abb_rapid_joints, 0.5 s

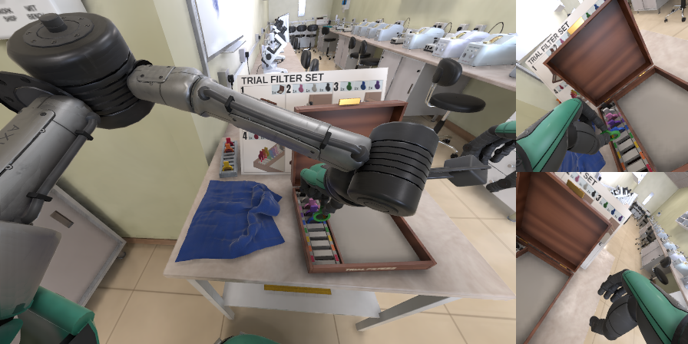R joints 82 79 -53 117 80 -72 23, 519 -295 180, 1 1 -100, 97 25 1, 40, tips 15 19 124, 21 74 125, 4 74 125, -12 75 122, -28 77 109. L joints 123 16 -100 119 73 -95 119, 422 -29 123, -1 0 -100, -95 -30 0, 0, tips 15 -39 125, 16 -55 126, 6 -44 69, -10 -41 62, -21 -40 56. Torso joints 176. Base. Head 17 31. Camera 179 26 425, 70 25 -67, 28 -96 -6
T_ROB_R: MoveAbsJ [82.4,78.6,-53.4,116.7,79.7,-72.2,23.5], vmax, fine, tool0;
T_ROB_R: g_MoveTo 40.2;
T_ROB_R: Set_thumb [15.2,19.1,124.1];
T_ROB_R: Set_index [21.0,74.1,125.2];
T_ROB_R: Set_middle [4.1,74.3,125.1];
T_ROB_R: Set_ring [-12.4,75.0,121.7];
T_ROB_R: Set_little [-27.6,76.9,109.4];
T_ROB_L: MoveAbsJ [123.0,16.3,-100.2,119.1,73.4,-94.9,118.8], vmax, fine, tool0;
T_ROB_L: g_MoveTo 0.0;
T_ROB_L: Set_thumb [15.0,-39.2,124.7];
T_ROB_L: Set_index [16.3,-55.5,125.6];
T_ROB_L: Set_middle [6.1,-44.1,69.2];
T_ROB_L: Set_ring [-9.8,-40.8,61.8];
T_ROB_L: Set_little [-21.0,-40.2,55.5];
Set_torso [175.8];
Set_base [0.0,0.0,0.0];
Set_head [16.8,30.6];

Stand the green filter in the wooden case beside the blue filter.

T_ROB_R: MoveAbsJ [82.6,78.6,-53.2,116.7,79.9,-72.4,23.4], vmax, fine, tool0;
T_ROB_R: g_MoveTo 40.3;
T_ROB_R: Set_thumb [15.3,18.7,124.1];
T_ROB_R: Set_index [20.9,74.0,125.3];
T_ROB_R: Set_middle [4.1,74.5,125.2];
T_ROB_R: Set_ring [-12.4,74.8,121.7];
T_ROB_R: Set_little [-27.6,76.8,109.4];
T_ROB_L: MoveAbsJ [121.8,13.2,-103.6,117.6,72.3,-95.0,122.2], vmax, fine, tool0;
T_ROB_L: Set_thumb [15.9,-43.9,123.2];
T_ROB_L: Set_index [16.9,-51.1,124.2];
T_ROB_L: Set_middle [6.0,-44.0,69.8];
T_ROB_L: Set_ring [-9.8,-40.8,61.7];
T_ROB_L: Set_little [-20.7,-40.3,55.4];
Set_torso [174.4];
Set_base [-0.1,0.0,0.0];
Set_head [16.7,30.6];
